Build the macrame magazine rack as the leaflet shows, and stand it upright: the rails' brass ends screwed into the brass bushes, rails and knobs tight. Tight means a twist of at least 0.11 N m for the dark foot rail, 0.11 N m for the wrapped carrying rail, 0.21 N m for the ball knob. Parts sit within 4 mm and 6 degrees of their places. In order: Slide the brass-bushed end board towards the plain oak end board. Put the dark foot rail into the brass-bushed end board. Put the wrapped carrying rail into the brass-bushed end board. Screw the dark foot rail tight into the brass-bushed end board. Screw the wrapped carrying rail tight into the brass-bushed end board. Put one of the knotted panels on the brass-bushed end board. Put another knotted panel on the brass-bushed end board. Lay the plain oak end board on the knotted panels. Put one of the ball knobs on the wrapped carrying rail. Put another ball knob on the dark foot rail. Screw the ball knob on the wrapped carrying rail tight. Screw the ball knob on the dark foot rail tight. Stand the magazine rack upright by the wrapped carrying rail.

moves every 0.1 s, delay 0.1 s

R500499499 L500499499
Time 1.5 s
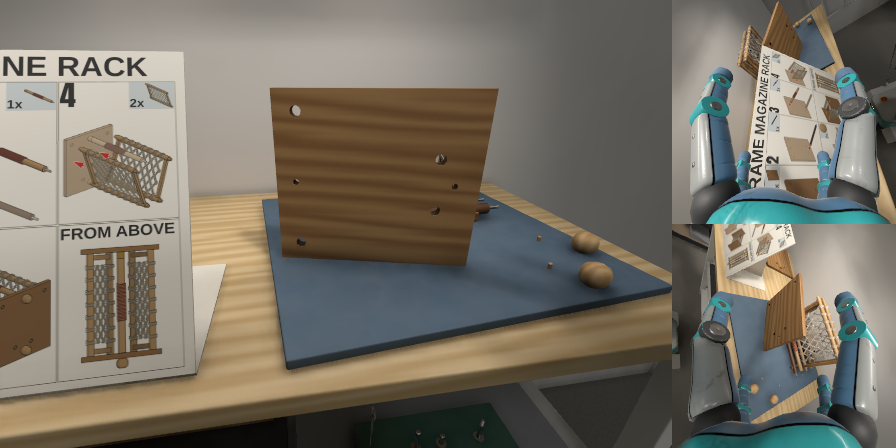C524 R563477304424545546550497586126t500427623i572500623m500572623r428500623e650469226 L399486305579544542551491414126t500573623i573500623m500427623r427500623e361500221 E488524

R500497499 L500497499
R500492499e501508505 L500491499e500493500
R500485500e501510509 L500485500e501486500
R501480500e500503509 L501479500e501481500
R500476499e499499510 L501475499e500478500
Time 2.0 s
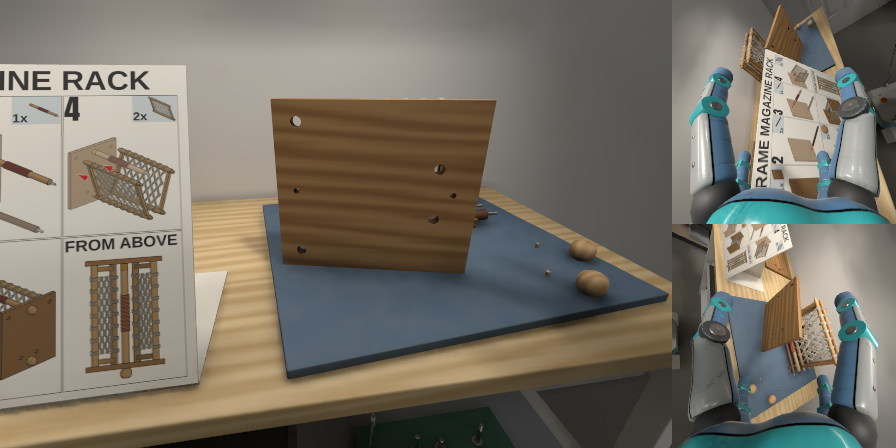C524 R563477304424545546550497587126t500427623i572500623m500572623r428500623e650475228 L399485305579544542551491414126t500573623i573500623m500427623r427500623e361501221 E488524

R500473499e499497510 L500474499e500477501
R500474500e499493509 L500475500e500478501
R500479500e499492506 L500479500e501481500
R500480499e499491504 L500480499e501481499
R500477499e498490505 L500478499e500479499
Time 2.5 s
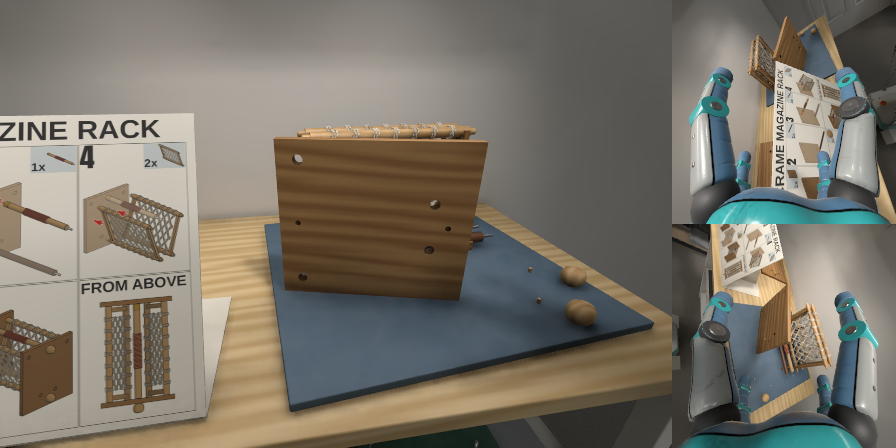C524 R563476304424545546550497586126t500427623i572500623m500572623r428500623e650484233 L399484305579544542551491414126t500573623i573500623m500427623r427500623e361501222 E488524

R500477499e498490506 L500478500e500479500
R500479500e498491506 L500478500e500479500
R500480500e498491505 L500479500e500480499
R500479499e498490506 L500479499e500480499
R500481499e497491505 L500481499e501482499
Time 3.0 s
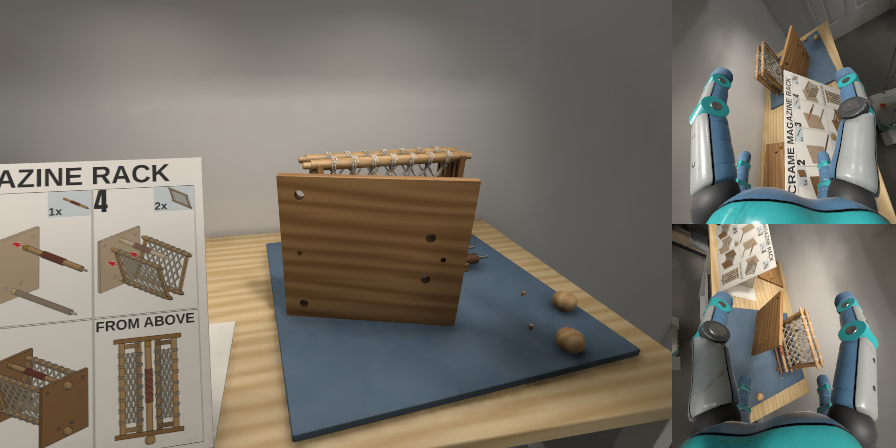C524 R563476304424545546550497586126t500427623i572500623m500572623r428500623e649489237 L399484305579544542551491414126t500573623i573500623m500427623r427500623e361500222 E488524

R500479500e496492507 L500479499e501480500
R500479500e496493507 L500479500e501479499
R500484500e495496505 L500483500e501482498
R500491499e495503506 L500490499e500489498
Re496507506 L500496499
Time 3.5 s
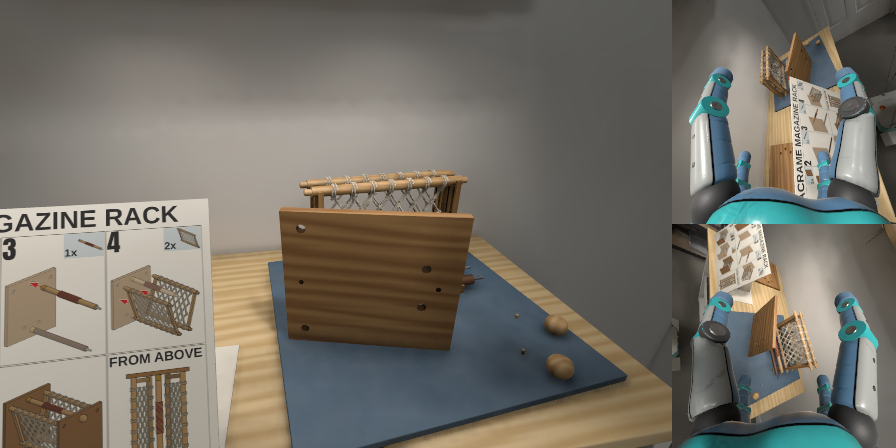C524 R563478304424545546550497586126t500427623i572500623m500572623r428500623e646497240 L399486305579544542551491414126t500573623i573500623m500427623r427500623e362501221 E488524

hold
hold
hold
hold
E513503
E540509
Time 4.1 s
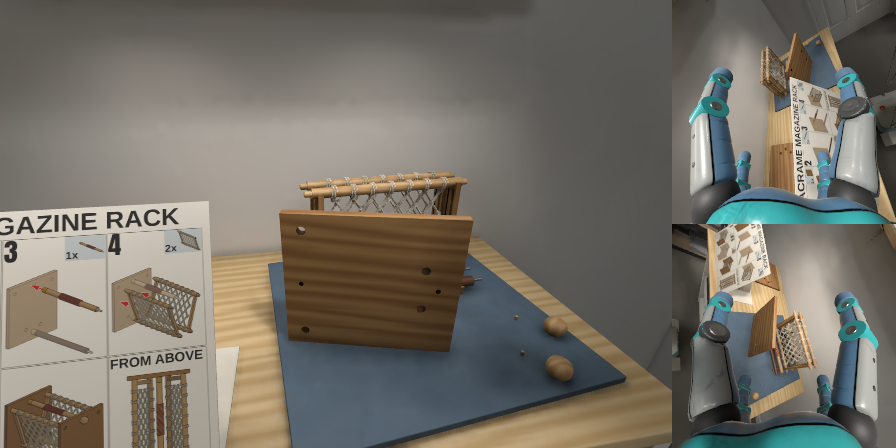C524 R563478304424545546550497586126t500427623i572500623m500572623r428500623e645498241 L399486305580544542550491414126t500573623i573500623m500427623r427500623e361500221 E488524

E574517
E604525
E622529
E625529
E611526
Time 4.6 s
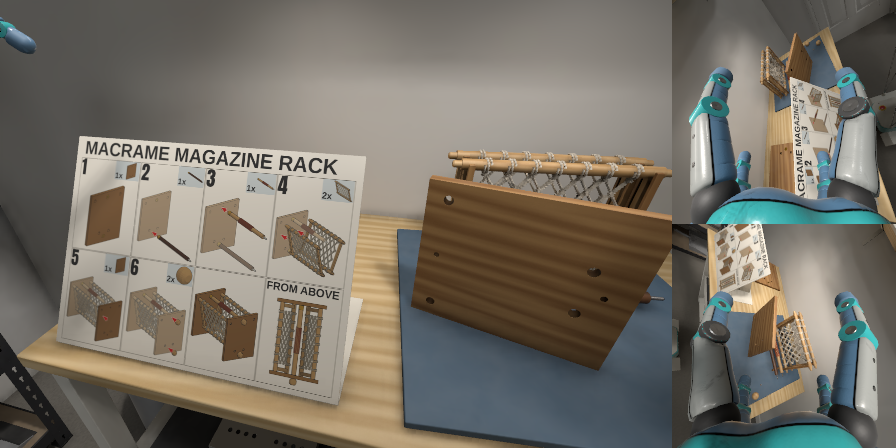C530 R591475269452545575583497555126t500427623i572500623m500572623r428500623e637496176 L444483342590544502507491401126t500573623i573500623m500427623r427500623e374498284 E515530

E582519
R500498499
hold
hold
hold
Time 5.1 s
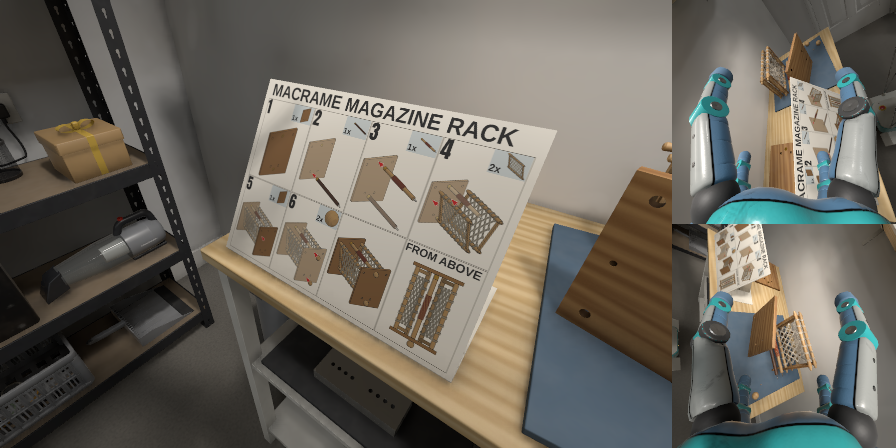C535 R600473236481546587597497523126t500427623i572500623m500572623r428500623e611494132 L487482355585544472473491404126t500573623i573500623m500427623r427500623e401496324 E535535

hold
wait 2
L503494496495497505500t500493500i493500500m500507500r507500500
L506490492490495510500t500488500i488500500m500512500r512500500
L509487489486492514500t500489500i489500500m500511500r511500500
L512488489483490517500t500491500i489500500m500511500r511500500
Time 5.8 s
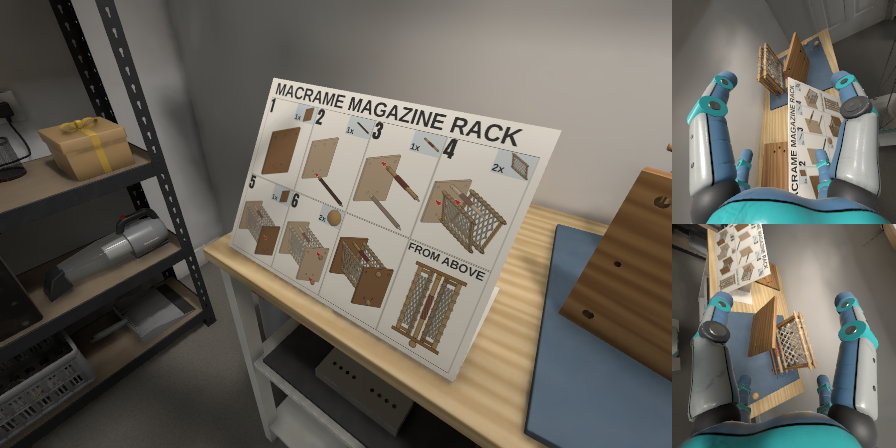C535 R600473235481545587597497523126t500427623i572500623m500572623r428500623e611494132 L489480353583548471477482404118t500566624i566500624m500434624r434500624e402492326 E535535

L516491491481487520500t500494500i489500500m500511500r511500500
L520495494479484523500t500495500i489500500m500511500r511500500
L524502499479482524500t500495500i489500500m500511500r511500500
L527510503479480524500t500494500i489500500m500511500r511500500
L530519509481477525500t500492500i489500500m500511500r511500500
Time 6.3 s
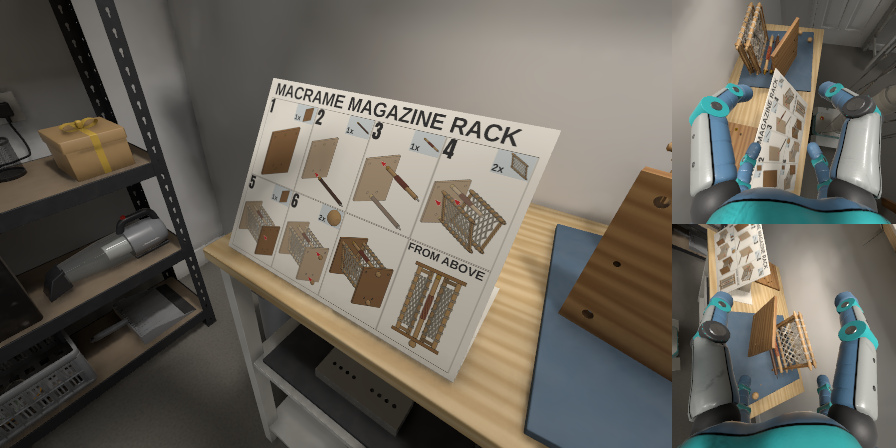C535 R600473235481545587597497523126t500427623i572500623m500572623r428500623e611494132 L499478350568567469515447417091t500555624i549500623m500451623r451500623e410479333 E535535

L532526514483476526500t500492500i488500500m500512500r512500500
L531530517486476525500t500491500i488500500m500512500r512500500
L529532518488475525500t500492500i495500500m500505500r505500500
L525532517492475525500t500489500i495500500m500505500r505500500
L520531516495475525500t500494499i498500499m500502499r502500499
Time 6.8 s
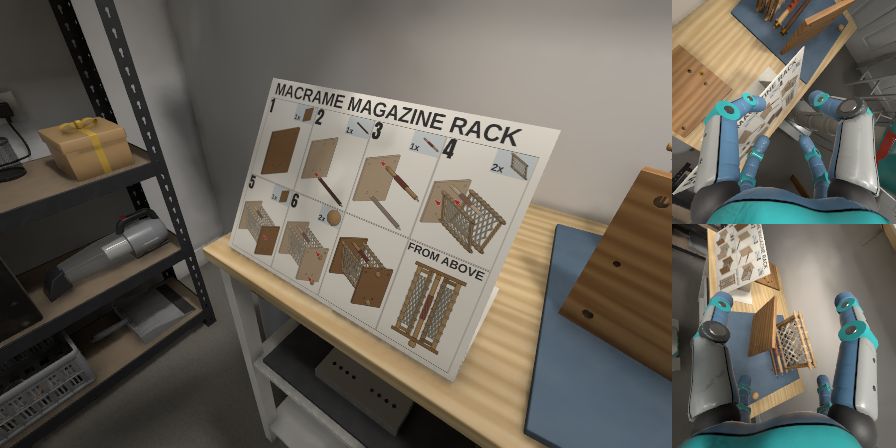C535 R600473235481546587597497523126t500427623i572500623m500572623r428500623e611494132 L515493357544585471571447454063t500542624i534500624m500466624r466500624e433473338 E535535

L514529515499476525500t500491498i483500495m500517495r517500495
L508526514502478524500t500496500i498500500m500502500r502500500
L502523512504480522500t500492498i490500497m500510497r510500497
L498521509505482520500t500499501i506500502m500494502r494500502
L497520506505485517500
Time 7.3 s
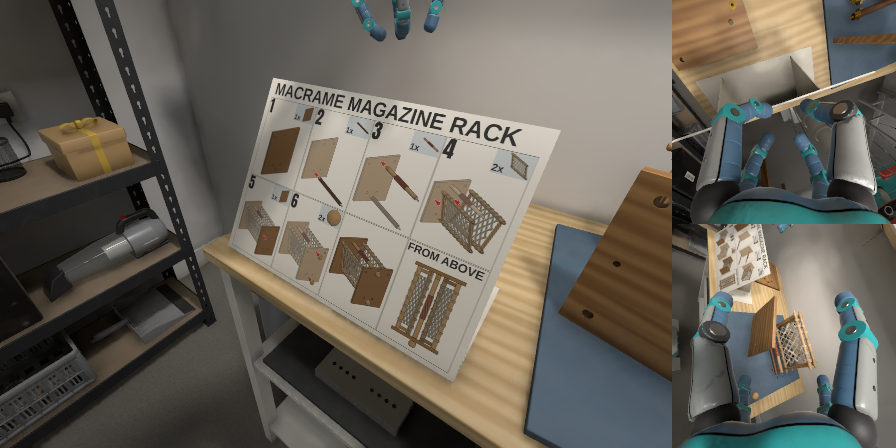C535 R600473235481546587597497523126t500427623i572500623m500572623r428500623e611494132 L521509365511598481599487492043t500531622i525500622m500475622r475500622e454469337 E535535

L496520504504488515500
L496519501502492510500
L496515498501495505500
L497509497501498502500
hold
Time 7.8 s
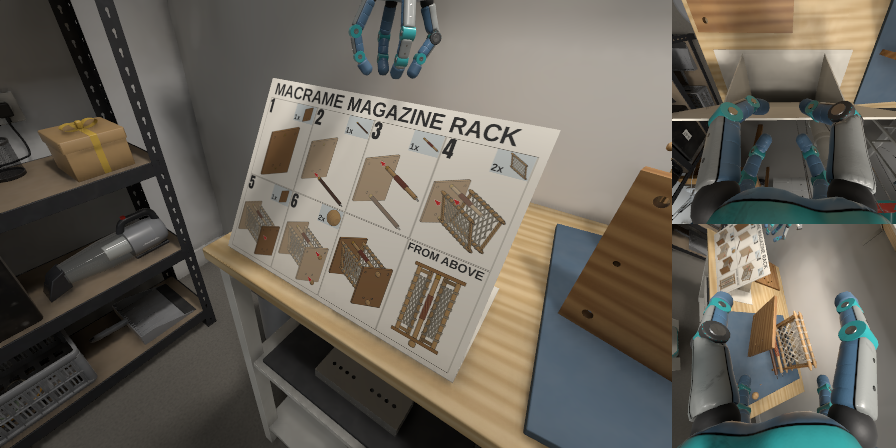C535 R600473235481546587597497523126t500427623i572500623m500572623r428500623e611494132 L518520367491599487599510512048t500531623i530500623m500470623r470500623e462471334 E535535

hold
hold
hold
hold
L499498499
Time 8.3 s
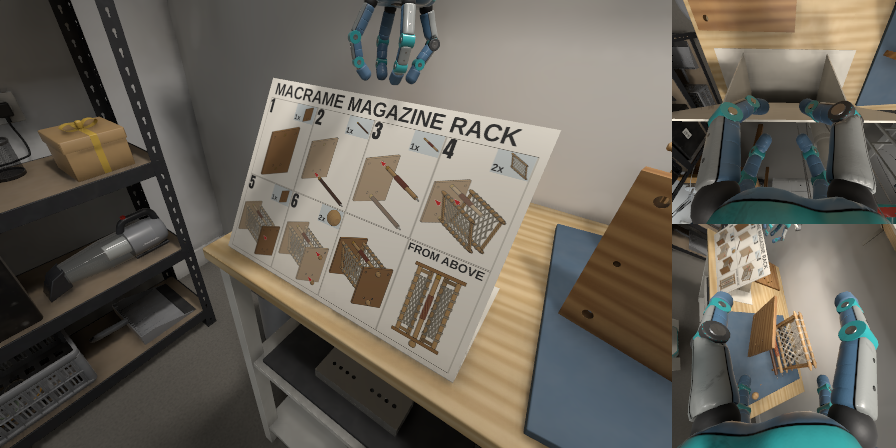C535 R600473235481546587597497523126t500427623i572500623m500572623r428500623e611494132 L518521367491599488599511512048t500531623i530500623m500470623r470500623e462471335 E535535

L499497499
hold
hold
hold
L498505494500500501500
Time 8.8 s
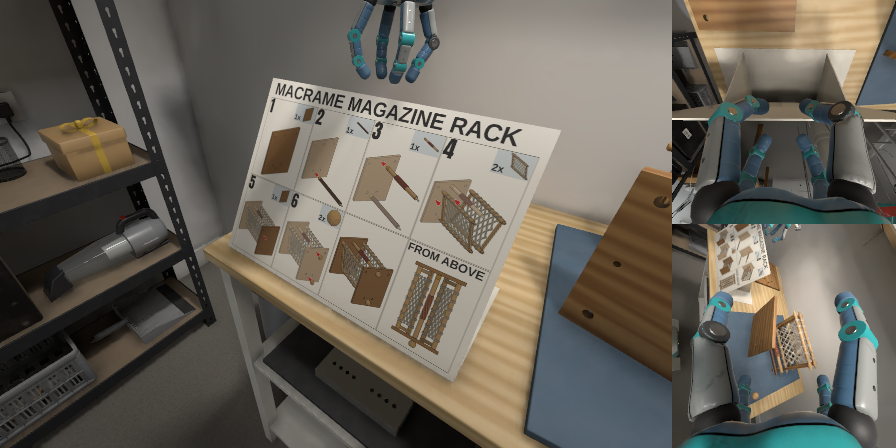C535 R600473235481546587597497523126t500427623i572500623m500572623r428500623e611494132 L518521367491599488599510512048t500531623i530500623m500470623r470500623e461471335 E535535

L496512489
L494517488499501501500
L494517489
L494515491
L495512493
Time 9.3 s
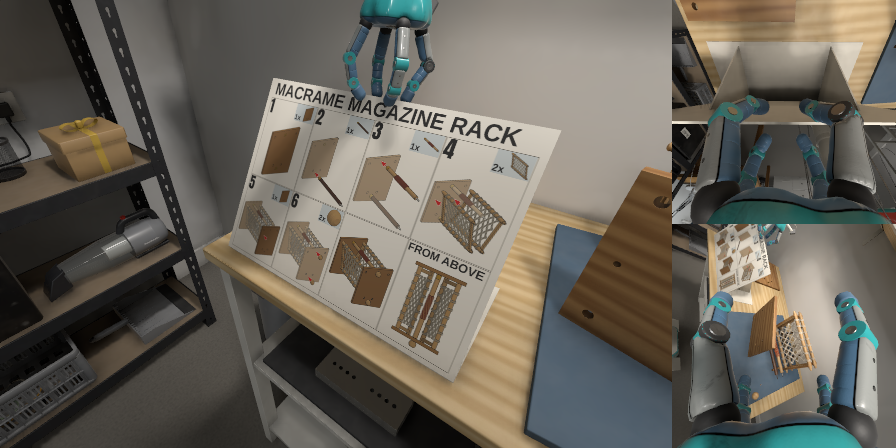C535 R600473235481546587597497523126t500427623i572500623m500572623r428500623e611494132 L516527362490599487599512511048t500531623i530500623m500470623r470500623e457476336 E535535

L497506496
hold
hold
Lt500495500i495500500m500505500r505500500
Lt500494500
